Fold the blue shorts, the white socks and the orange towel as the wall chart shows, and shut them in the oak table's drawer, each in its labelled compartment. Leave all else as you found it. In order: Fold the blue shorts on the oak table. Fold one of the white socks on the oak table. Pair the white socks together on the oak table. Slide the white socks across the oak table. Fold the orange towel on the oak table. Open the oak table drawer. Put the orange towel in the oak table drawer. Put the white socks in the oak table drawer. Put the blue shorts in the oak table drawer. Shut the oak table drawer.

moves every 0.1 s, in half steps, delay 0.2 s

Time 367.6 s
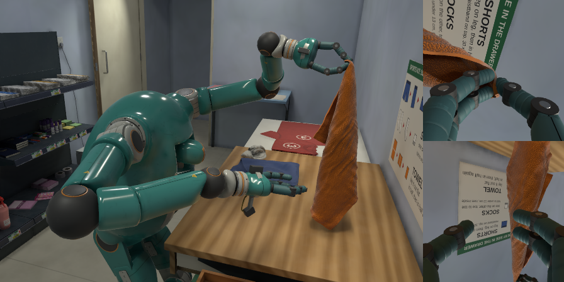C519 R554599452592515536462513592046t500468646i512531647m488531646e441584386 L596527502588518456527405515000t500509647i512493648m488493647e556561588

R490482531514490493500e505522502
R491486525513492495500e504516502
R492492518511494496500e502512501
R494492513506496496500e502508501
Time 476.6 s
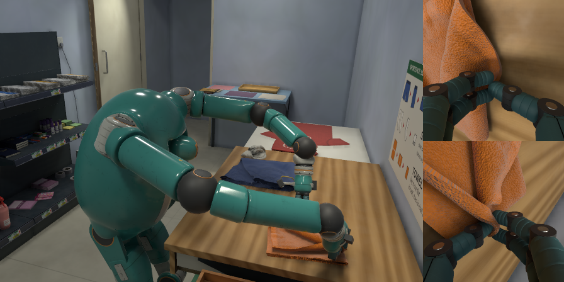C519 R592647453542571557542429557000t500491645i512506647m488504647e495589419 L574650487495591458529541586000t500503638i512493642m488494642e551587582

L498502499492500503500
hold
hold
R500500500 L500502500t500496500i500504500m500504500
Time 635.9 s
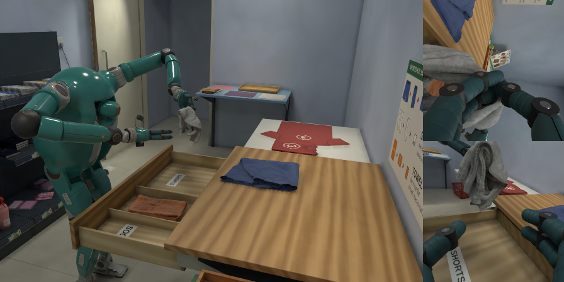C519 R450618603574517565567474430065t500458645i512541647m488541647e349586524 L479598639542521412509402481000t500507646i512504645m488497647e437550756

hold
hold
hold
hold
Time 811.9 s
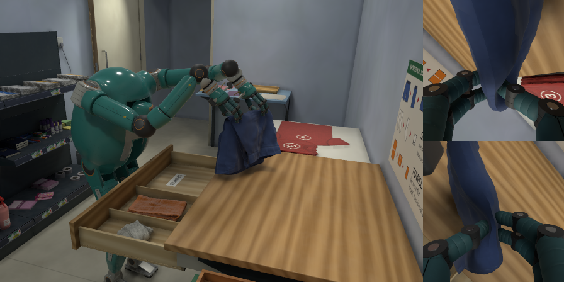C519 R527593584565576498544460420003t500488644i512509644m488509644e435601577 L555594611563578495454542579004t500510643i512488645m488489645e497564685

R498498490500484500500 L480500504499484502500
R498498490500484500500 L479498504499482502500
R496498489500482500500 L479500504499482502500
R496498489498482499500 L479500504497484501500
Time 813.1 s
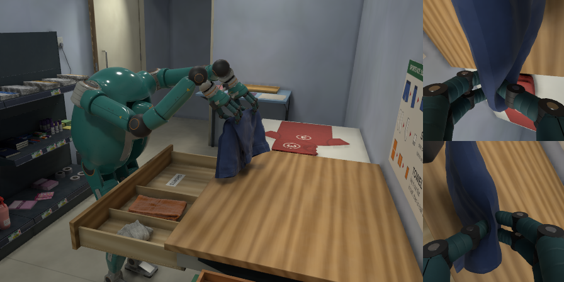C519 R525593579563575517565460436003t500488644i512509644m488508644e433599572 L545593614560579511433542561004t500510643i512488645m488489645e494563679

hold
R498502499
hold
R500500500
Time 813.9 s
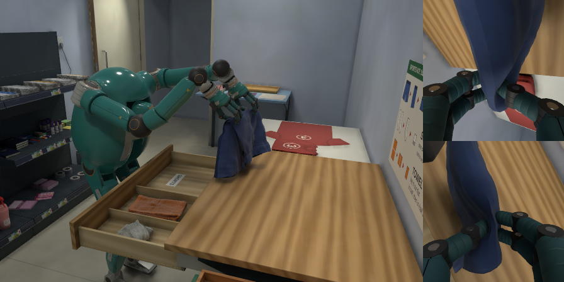C519 R525594579563576517565460436003t500488644i512509644m488508644e433600572 L545594614560579511433542561004t500510643i512488645m488489645e494563679

hold
B494496506
B482489516
B468481528
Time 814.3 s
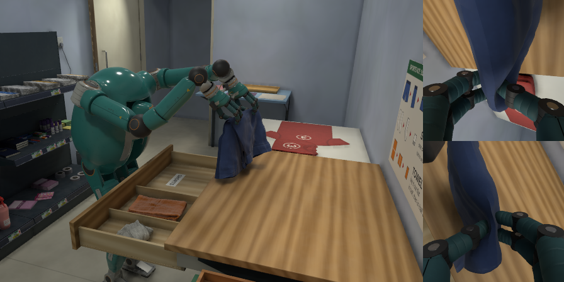C519 R525594579563576517565460436003t500488644i512509644m488508644e433600572 L545594614560579511433542561004t500510643i512488645m488489645e494563679

B458475536
B452471542
B451470544
B454472541
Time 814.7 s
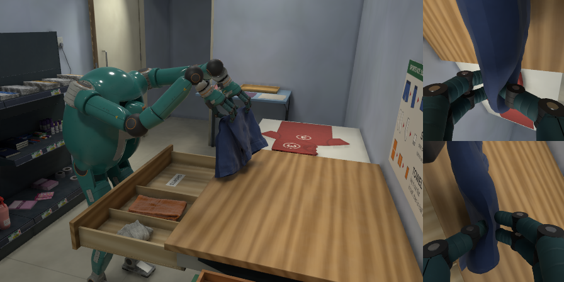C519 R518594589562576521570460441003t500488644i512509644m488508644e426599575 L535594625559579516428542556004t500510643i512488645m488489645e479563686

B461476535
B472483525
B486492513
hold
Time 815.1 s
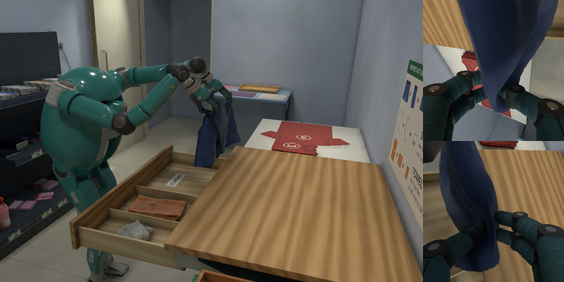C519 R505594603559576528576460449003t500488644i512509644m488508644e415600580 L518593641557579522423542548004t500510643i512488645m488489645e454563696

hold
hold
hold
hold
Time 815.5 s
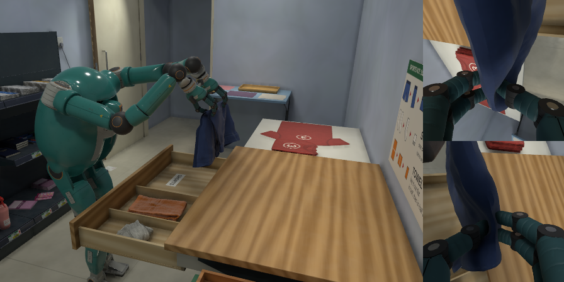C519 R502594607558576530578460451003t500488644i512509644m488508644e413600580 L513594645556579524421542545004t500510643i512488645m488489645e449563698

hold
hold
hold
hold
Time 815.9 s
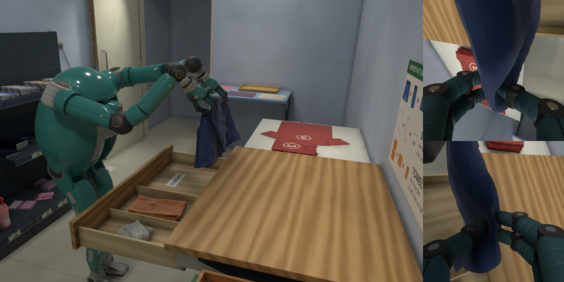C519 R501594607558575530577459451003t500488644i512509644m488508644e413599580 L513593645556579524421542545004t500510643i512488645m488489645e449563698

hold
R500500500 L500500500
hold
hold
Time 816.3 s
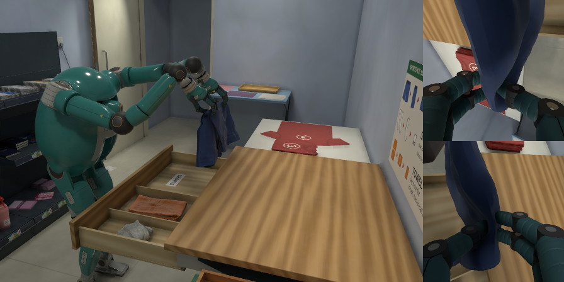C519 R502594607558576530578460451003t500488644i512509644m488508644e413600580 L513594645556579524421542545004t500510643i512488645m488489645e449563698

hold
hold
hold
hold
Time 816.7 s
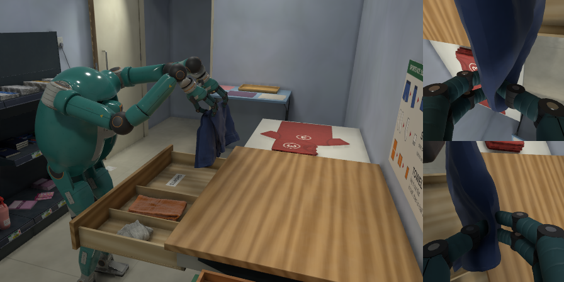C519 R502594607558576530578460451003t500488644i512509644m488508644e413600580 L513594645556579524421542545004t500510643i512488645m488489645e449563698

hold
hold
hold
hold
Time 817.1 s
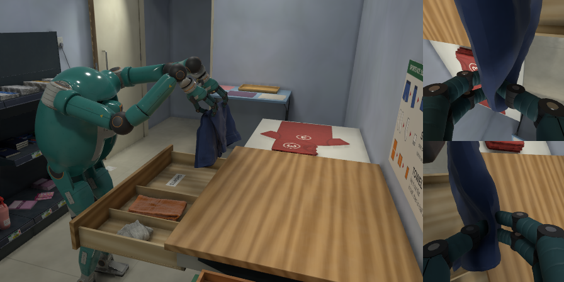C519 R502594607558576530578460451003t500488644i512509644m488508644e413600580 L513594645556579524421542545004t500510643i512488645m488489645e449563698

hold
hold
hold
hold
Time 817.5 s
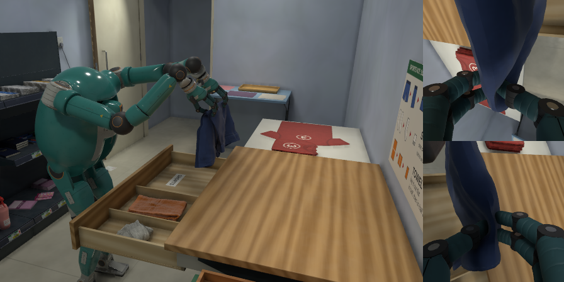C519 R502594607558576530578460451003t500488644i512509644m488508644e413600580 L513594645556579524421542545004t500510643i512488645m488489645e449563698

hold
hold
hold
hold
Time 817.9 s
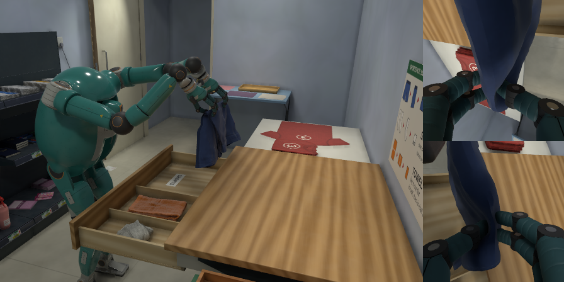C519 R502594607558576530578460451003t500488644i512509644m488508644e413600580 L513594645556579524421542545004t500510643i512488645m488489645e449563698

hold
hold
hold
hold
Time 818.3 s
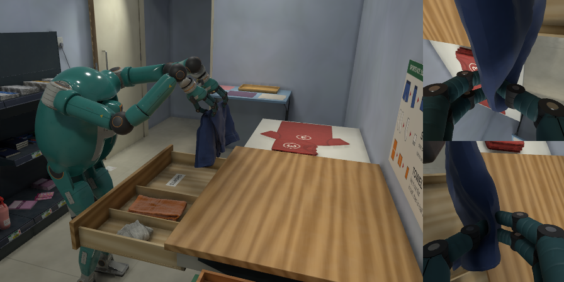C519 R502594607558576530578460451003t500488644i512509644m488508644e413600580 L513594645556579524421542545004t500510643i512488645m488489645e449563698

hold
hold
hold
hold
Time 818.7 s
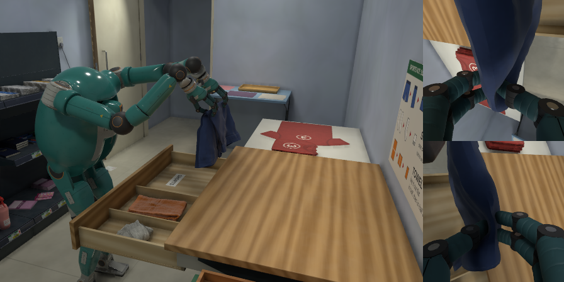C519 R502594607558576530578460451003t500488644i512509644m488508644e413600580 L513594645556579524421542545004t500510643i512488645m488489645e449563698

hold
hold
hold
hold
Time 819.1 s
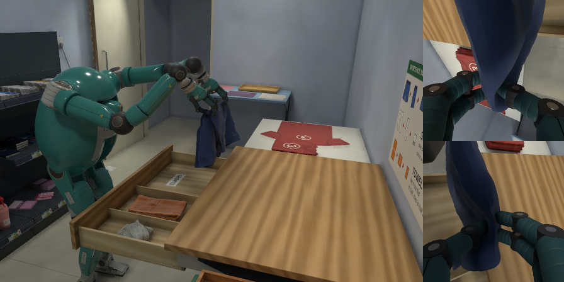C519 R502594607558576530578460451003t500488644i512509644m488508644e413600580 L513594645556579524421542545004t500510643i512488645m488489645e449563698

hold
hold
hold
hold
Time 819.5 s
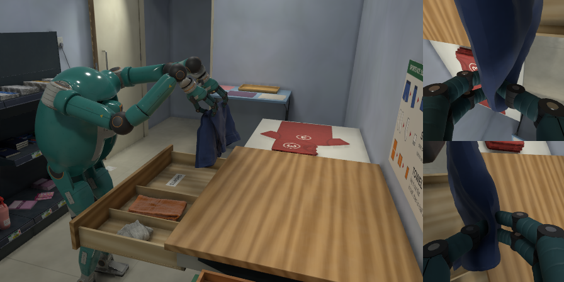C519 R502594607558576530578460451003t500488644i512509644m488508644e413600580 L513594645556579524421542545004t500510643i512488645m488489645e449563698

hold
R497500501 L497500501
R485506500 L485506500
R471510500 L471512500
R466514498 L465514500
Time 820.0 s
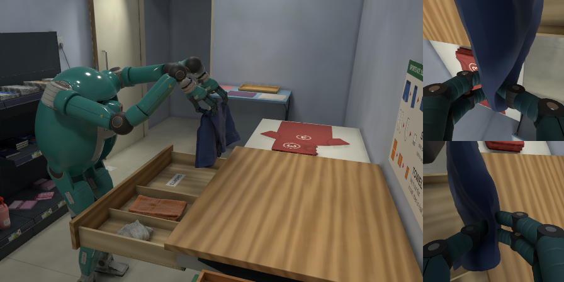C519 R502594607558576530578460451003t500488644i512509644m488508644e413600580 L513594645556579524421542545004t500510643i512488645m488489645e449564698

R465512500 L466514502
R465514500 L467514500
R468516499 L467516500e503500512
R478524499 L478524499499500502500e501494512
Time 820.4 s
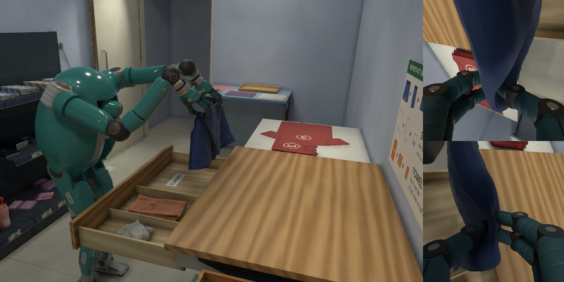C519 R494597607558575530577459451003t500488644i512509644m488508644e410606578 L506597645556579524421543545004t500510643i512488645m488489645e451566701

R492534499 L493534501e503504508
R500540500 L500540500e503516503
R502540501 L502542501
R502536501 L501536498
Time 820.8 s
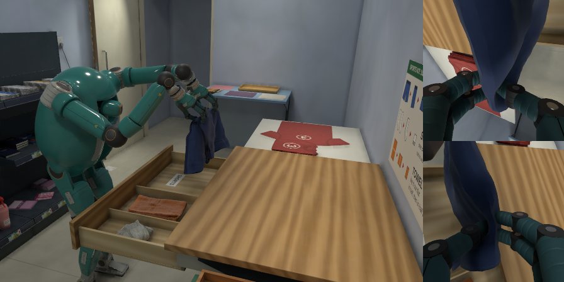C519 R490603606558575530577459451003t500488644i512509644m488508644e407612576 L502603645556579524421542545004t500510643i512488645m488489645e451566704

R500540500 L498538499
R500540500 L500540500
R500536500 L502536501
R508528497 L507530499
